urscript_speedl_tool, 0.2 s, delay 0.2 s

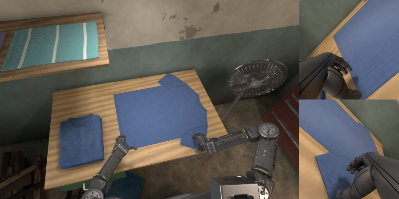R 334 1145 459, 0 100 0, -22 0 97, 46, tips 13 10 105, 18 68 105, 3 70 105, -10 68 102, -23 70 92. L -144 1146 443, 0 100 0, 22 0 -98, 46, tips 13 -11 105, 18 -69 105, 3 -70 105, -10 -68 102, -23 -69 93. Base. Camera 1202, 2 82 58, 100 -2 0

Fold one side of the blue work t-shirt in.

speedl(in_tool([-0.006, -0.003, 0.055, 0.00, 0.04, 0.00]), a=5) # right
rq_move(118) # right
set_thumb([0.000, 0.000, 0.000]) # right
set_index([0.000, 0.000, 0.000]) # right
set_middle([0.000, 0.000, 0.000]) # right
set_ring([0.000, 0.000, 0.000]) # right
set_little([0.000, 0.000, 0.000]) # right
speedl(in_tool([0.002, 0.000, 0.055, 0.00, 0.00, 0.00]), a=5) # left
rq_move(116) # left
set_thumb([0.001, 0.008, -0.001]) # left
set_index([0.000, -0.005, -0.001]) # left
set_middle([0.000, 0.000, 0.000]) # left
set_ring([0.000, 0.000, 0.000]) # left
set_little([0.005, 0.005, 0.005]) # left
set_base([0.000, 0.000, 0.00])
